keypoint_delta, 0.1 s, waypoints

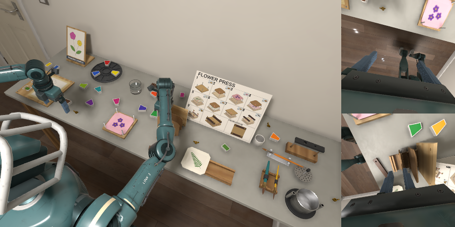R -1 862 679, -1 100 0, 43 0 90, 26. L -487 756 629, 0 100 0, 91 0 -42, 110. Base. Camera 1046, 3 78 62, 100 -4 0

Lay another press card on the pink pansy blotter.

R514501503503500501503500501 L500500500 B500500500
